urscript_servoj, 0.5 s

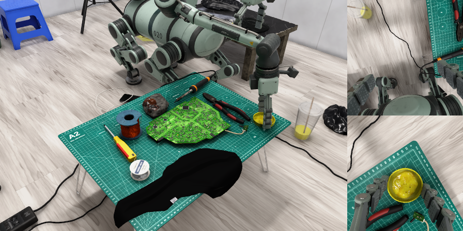R joints 52 17 -44 43 48 -75 -32, 708 -215 302, 10 10 -99, 71 -71 0, 68. L joints 67 15 -78 97 69 -98 79, 480 -43 466, 0 0 -100, 0 -100 0, 116. Torso joints 42. Camera 1059 -913 877, -59 52 -62, 66 75 0
servoj([0.9090, 0.3004, -0.7651, 0.7451, 0.8305, -1.3145, -0.5641]) # right
rq_move(106) # right
servoj([1.1754, 0.2561, -1.3667, 1.6995, 1.2011, -1.7099, 1.3789]) # left
rq_move(0) # left
set_torso([0.042])

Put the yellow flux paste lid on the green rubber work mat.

servoj([0.9130, 0.2953, -0.7670, 0.7336, 0.8285, -1.3149, -0.5659]) # right
rq_move(75) # right
